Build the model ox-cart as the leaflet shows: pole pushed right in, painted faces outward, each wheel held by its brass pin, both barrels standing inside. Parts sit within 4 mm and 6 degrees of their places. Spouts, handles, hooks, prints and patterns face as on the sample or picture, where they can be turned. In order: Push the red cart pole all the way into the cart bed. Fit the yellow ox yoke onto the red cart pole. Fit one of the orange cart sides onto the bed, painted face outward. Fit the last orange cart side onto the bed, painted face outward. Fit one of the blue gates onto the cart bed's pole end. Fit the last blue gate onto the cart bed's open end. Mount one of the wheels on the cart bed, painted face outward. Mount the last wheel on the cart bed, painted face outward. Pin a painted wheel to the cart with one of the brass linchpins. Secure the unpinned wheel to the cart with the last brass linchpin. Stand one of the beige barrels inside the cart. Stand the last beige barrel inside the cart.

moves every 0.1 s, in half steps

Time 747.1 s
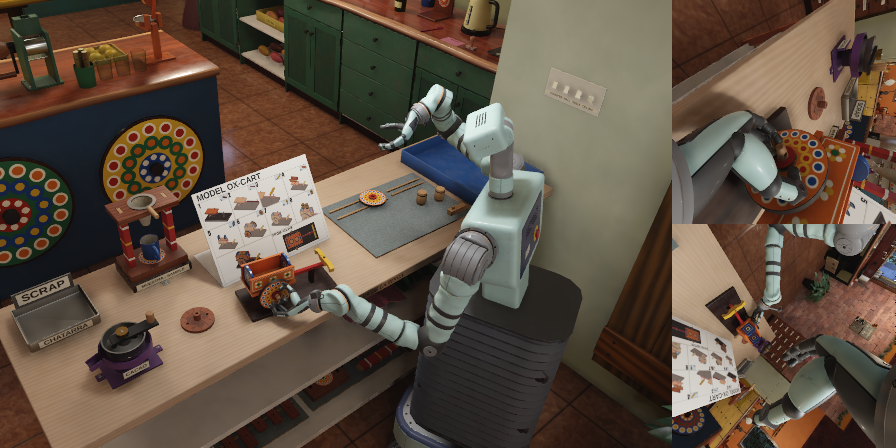C537 R543718649408536515494526404072t512497604i518581605m504581606e608741712 L465805566419477553544416531024t514486591i513435592m505463561e579823540

L522502487
L530504481
L534506476e532502472
L532506478e532502472
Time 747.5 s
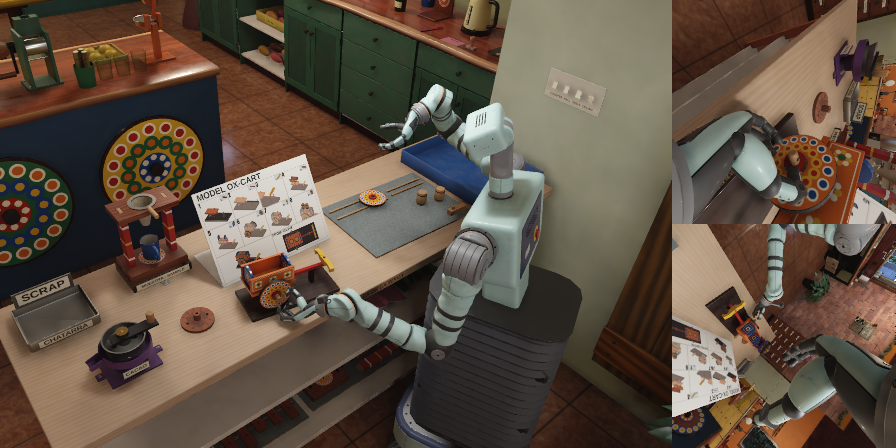C537 R543718649408536515494525404072t512497604i518581605m504581606e608741712 L471807562419477553544416531024t514486591i513435592m505463562e585823536

L527506481e527500481
L519504487e519500490
L511498493e510500495
L505498497e503502500
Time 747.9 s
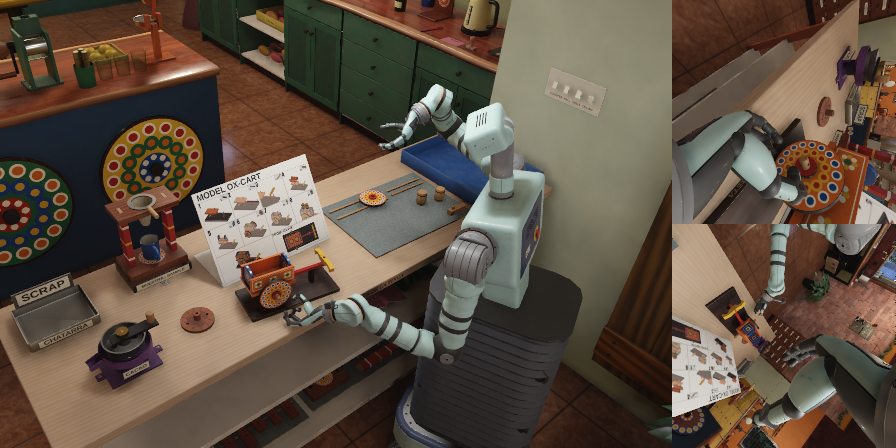C537 R543718649408536515494526404072t512497604i518581605m504581606e608741712 L475808559419477553544416531024t514486591i513435592m505463562e590823533

hold
hold
hold
L503496497
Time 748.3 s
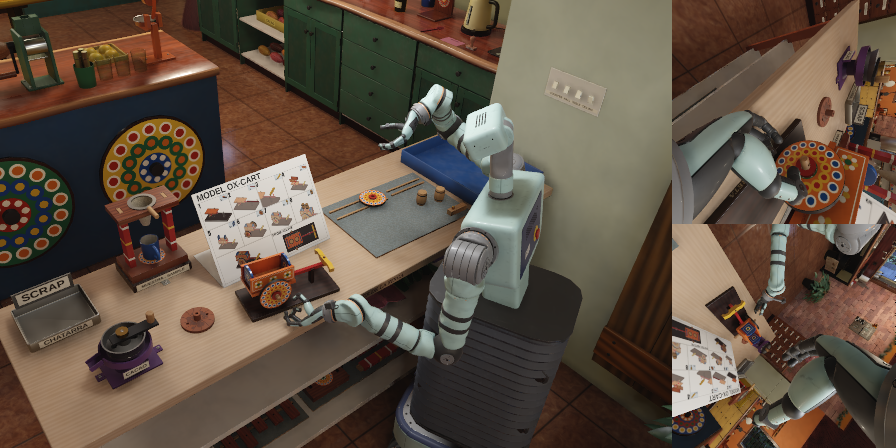C537 R543718649408536515494526404072t512497604i518581605m504581606e608741712 L475808559419477553544416531024t514486591i513435592m505463562e590823533

L501496493 B500499498
L500498487 B500499496
L503498481502498501500 B500498494
L502496476502496501500 B499497491
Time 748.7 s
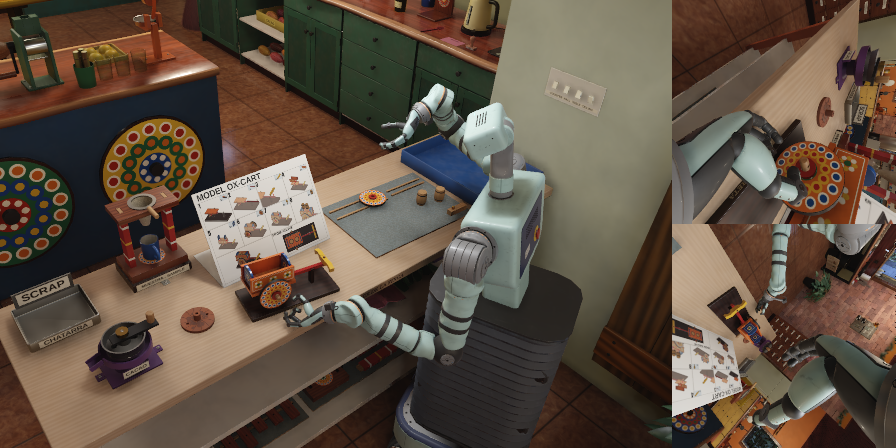C537 R544718651408536517492526404072t512497604i518581605m504581606e610741713 L475808558419477554545416531024t514486591i513435592m505463562e590823532

L503496471500494500500 B499496489
L503496466500494500500 B499496488
L503498460500494500500 B499495486
L502498454500494500500 B499495484
